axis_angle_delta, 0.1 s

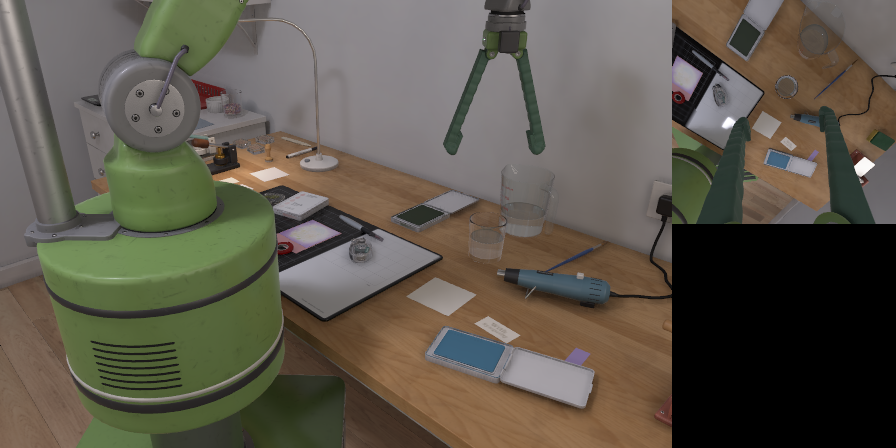R 364 -552 1025, 0 0 -100, 0 -100 0, 140. Camera -719 -315 1385, 90 6 -44, 6 -100 -2

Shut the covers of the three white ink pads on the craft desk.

position: -2.6 -0.7 -0.6; rotation: 0.00 0.00 -1.00 4.5; gripper: 10.8
